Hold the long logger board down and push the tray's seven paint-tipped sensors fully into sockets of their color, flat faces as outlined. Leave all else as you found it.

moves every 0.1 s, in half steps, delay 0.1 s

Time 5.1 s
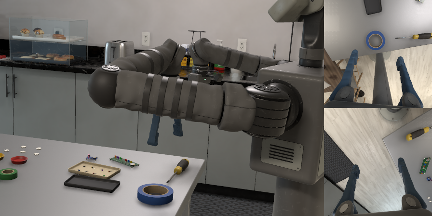C513 R541612722500600500444500417124e622564717 L509605607500600500556500583124e472551533

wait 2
L503502501501500497500
L506502504501500496500
L511506509502500493500e500502500
L517506513505500488500e499500498
L523508518505500484500e501500496
L528508521508500479500e500504494
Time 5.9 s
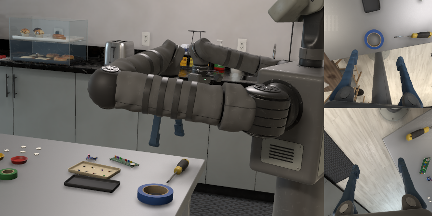C513 R541612722500600500444500417124e622564717 L510606608504600501556497583124e472552533

L533510525509498476500e498508494
L540508531512496471500e498510494
L544504538512494467500e498510494
L548500545515492462500e499510492
L550494551518488458500e499512490
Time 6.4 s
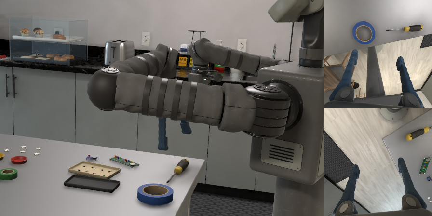C513 R541612722500600500444500417124e622564717 L518608614522597508553482583124e472553532

L551486559521482453500e498514488
L549478566521478449500e498514488
L543468576522472445500e498516488
L534458586523464442500e498516488
L518448595523458440500e500518485
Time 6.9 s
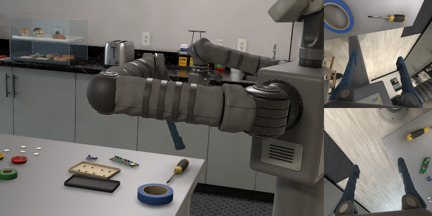C513 R541612722500600500444500417124e622564717 L528605627550583524532456584124e472555531

L500440603525450440500e500518485
L474434609524444438500e500520485
L446434614522436436500e499520484
L413436614519428435500e499520484
L378446611517420436500e501520483
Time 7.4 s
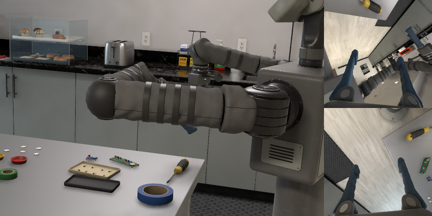C513 R541612722500600500444500417124e622564717 L528592648565550557478440577124e471558529

L343458601514414439500e500522481
L313478583510410440500e500522481
L290496566508406441500e501520483
L284510548504406442500
L310506542502412442500
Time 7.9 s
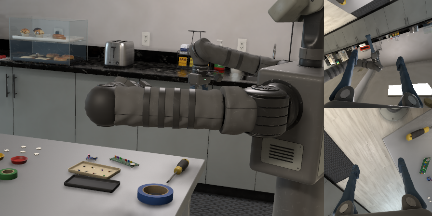C513 R541612722500600500444500417124e623564717 L491584670529518594413463533124e471562526

L354494543502422442500e501506529
L395488546500432441500e500500546
L421498542496438442500e503496554
L436514531490442444500e503496556
L452532520487446445500e505496555
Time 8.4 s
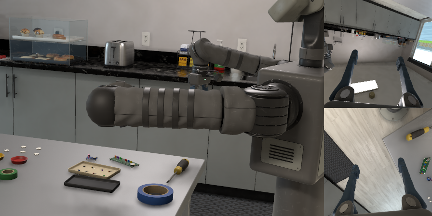C513 R541612722500600500444500417124e622564717 L465584679487515598401501487124e472562532

L466546511482448449500e505496555
L473562500476452453500e507494554
L475574489468454460500e509494554
L476584476462456468500e508494552
L480590464458460474500e510494549
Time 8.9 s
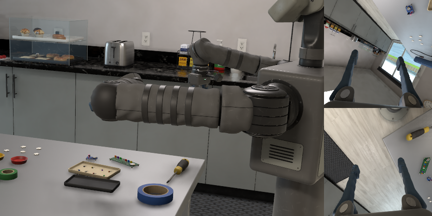C513 R541612722500600500444500417124e622564717 L455596680461541582421531447124e473562545

L484590451455462477500e510494545
L487588439455466479500e510496537
L491580433458468480500e509496533
L495574432460470481500e507498527
L500564435463474484500e506500525
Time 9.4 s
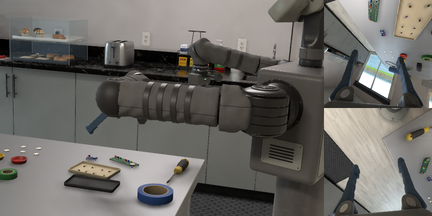C513 R541612722500600500444500417124e622564717 L452614669452570553443521421124e475561552

L503554438466478486500e507500523
L507544443469482489500e506500519
L507534451472484490500e506500517
L508528460477488493500
L506520467481490493500
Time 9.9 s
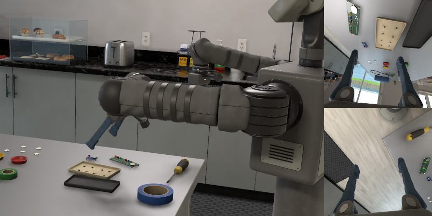C513 R541612722500600500444500417124e622564717 L453624657452583530456508411124e476561555

L505514475486494496500
L503508484491496497500
hold
hold
hold
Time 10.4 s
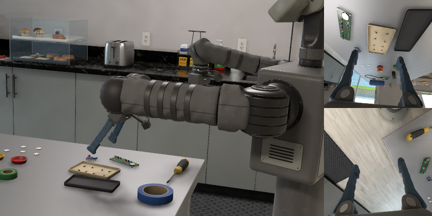C513 R541612722500600500444500417124e622564717 L454627652454586520460500408124e476561557

L502514499500500500460
L502532499500500500460
L502560499500500500460
L500576500
L500572500500500500460
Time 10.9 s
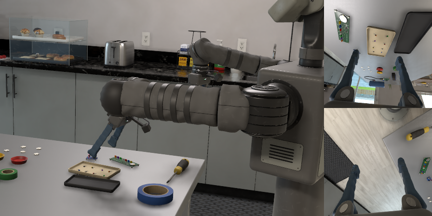C513 R541612722500600500444500417124e622564717 L454633652454587519460500408095e477566557

L497554499500500500460
L500528500502500499460
L500512500502500499460
L500504500501500502460
L500500500500500500460
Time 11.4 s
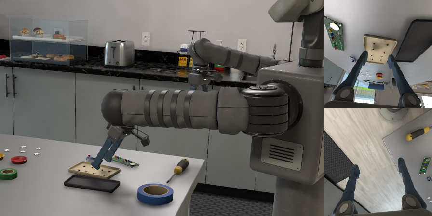C513 R541612722500600500444500417124e622564717 L454642652454587520461500408052e477570558

L500500500500500500460
L500500500500500500460
L500500500500500500460
L500500500500500500467
hold
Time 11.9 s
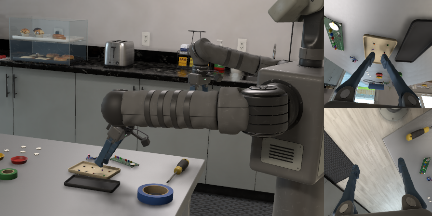C513 R541612722500600500444500417124e622564717 L454642652454587520461500408000e477570558

hold
R483506487503488503460
R466512471509470508460
R443520453517436513460
R429524443527408519460
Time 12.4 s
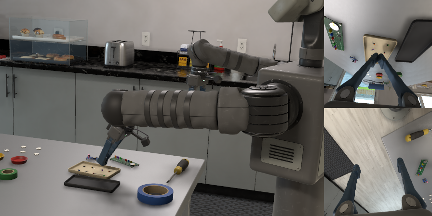C513 R537613719497600503452501412108e621565717 L454642652454587520461500408000e477570558

R421528437537388517460
R421528437543382516460
R423526438550382511460e466576479
R426526440555384508460
R426528440562386503500
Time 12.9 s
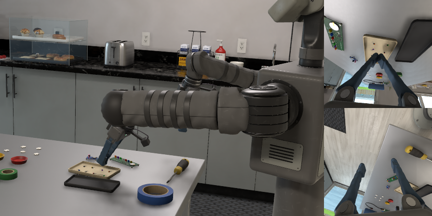C513 R520620705475594523537531412079e613581713 L454642652454587520461500408000e477570558

R426528440566390498460
R426528440572394494469
R426528440576396488500
R427530442581400484500
R426532440586404481500
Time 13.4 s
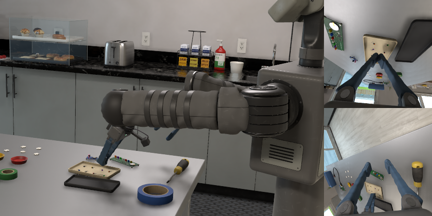C513 R505625694456581539581554478040e606591708 L454642652454587520461500408000e477570558

R425536438589410478500
R423538437595416474500
R420546435598422471500
R420552435596432471500
R435552447571452479500
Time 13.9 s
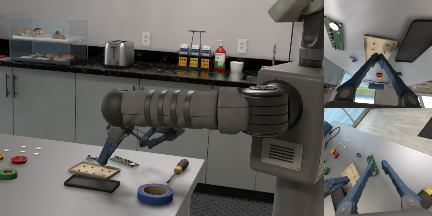C513 R489633680440559554576523561024e593596701 L454642652454587520461500408000e477570558

R455546464542472488500
R478530484
hold
hold
hold
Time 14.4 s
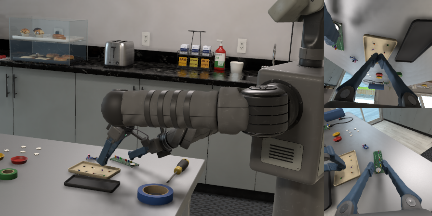C513 R481641674434549557565500576024e584598694 L454642652454587520461500408000e477570558

hold
hold
R497512503500498500500
R496524506
R496532506
R499530503500498500500
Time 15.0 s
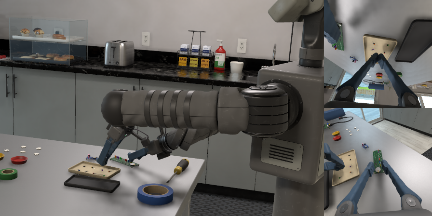C513 R481643675434550556565500576024e584598695 L454642652454587520461500408000e477570558

R500524500
R500518500
R500514500
R500510500
R505510503499494498500
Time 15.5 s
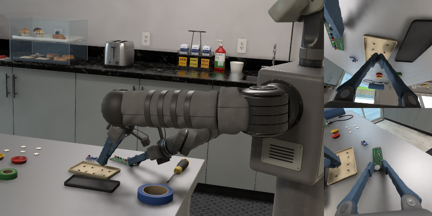C513 R481647675433549556564500577024e585599694 L454642652454587520461500408000e477570558

R509508503499490498500e515482520
R516508505499484498500
R520508504499480498500
R525508505499476498500
R527508506499472498500
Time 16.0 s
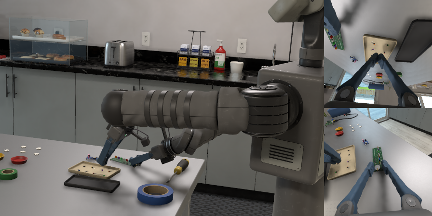C513 R483647676428549549557500582024e588596698 L454642652454587520461500408000e477570558

R530508507499468498500 L498508501
R530508507499466498500 L499514503
R530508509499466498500 L497520503
R532508509499464498500 L497520503
R532508509499462496500 L496520501
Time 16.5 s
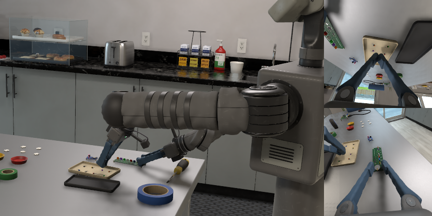C513 R488647677419549532537500593024e600589707 L454644652454587520461500408000e477571558

R532508509499460496500 L496520501
R532508509499460498500 L498520501
R533508510499460498500 L498520501
R533508510500460500500 L501518502
R529508512499460503500 L500516500
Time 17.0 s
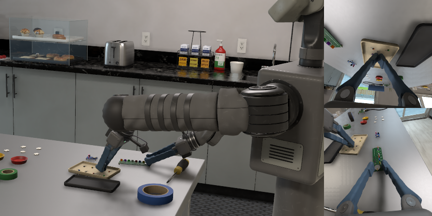C513 R494647679413549508509500600024e614580714 L453648653454587520461500408000e478573558

R528506510499460509500 L508512498
R526506510499462515500 L517506493
R526506508497462518500 L527506487
R526506508497464516500 L534506483
R524508509498466513500 L540506481
